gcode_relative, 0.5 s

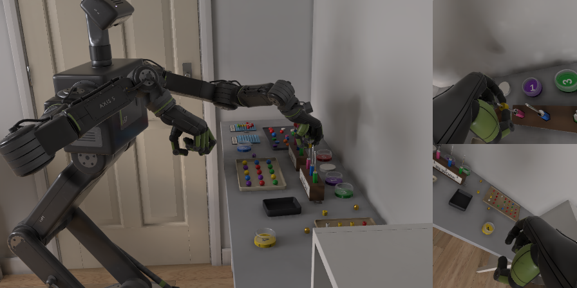R 390 -286 238, 0 1 -100, 99 16 0, 13, tips 17 27 106, 18 67 107, 7 44 74, -10 40 66, -21 39 60. L 642 141 119, 0 0 -100, -70 -71 0, 3, tips 17 -33 106, 18 -59 108, 7 -44 70, -10 -41 62, -22 -39 57. Base. Camera 729 -1329 660, -24 91 -34, 97 25 -4

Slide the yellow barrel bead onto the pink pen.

T1 G91 G1 X0.0 Y0.0 Z0.0 A0.0 B0.0 C0.0 S13.1
T2 G91 G1 X0.0 Y0.0 Z0.0 A0.0 B0.0 C0.0 S7.9
T2 M100 (thumb) 0.0 3.0 0.1
T2 M100 (index) -0.9 -5.9 0.5
T2 M100 (middle) 0.1 -0.1 1.5
T2 M100 (ring) 0.0 0.2 2.1
T2 M100 (little) -0.2 0.0 1.1
